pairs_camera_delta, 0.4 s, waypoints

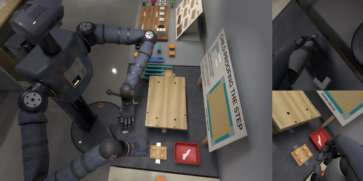R 13 270 815, 7 53 85, 95 -30 11, 0, tips 17 36 106, 18 58 108, 6 44 74, -10 40 66, -22 39 59. L -54 135 1084, 13 18 98, 15 -98 16, 29, tips 56 -104 75, 27 -143 97, 5 -153 102, -18 -145 97, -40 -122 85. Base. Camera 1035, -7 -53 -85

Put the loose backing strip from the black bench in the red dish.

R: position x=+0 y=+0 z=+0 grip=+1 thumb thumb_x=+0 thumb_y=+0 thumb_z=+0 index index_x=+0 index_y=+0 index_z=+0 middle middle_x=+0 middle_y=+0 middle_z=+0 ring ring_x=+0 ring_y=+0 ring_z=+0 little little_x=+1 little_y=+0 little_z=+0 | L: position x=+0 y=+3 z=+4 rotation rx=-0.1 ry=+0.0 rz=-0.2 thumb thumb_x=+0 thumb_y=+0 thumb_z=+0 index index_x=+0 index_y=+0 index_z=+0 middle middle_x=+0 middle_y=+0 middle_z=+0 ring ring_x=+0 ring_y=+0 ring_z=+0 little little_x=+0 little_y=+0 little_z=+0 | base forward=+0 left=+0 turn_left=+0.0
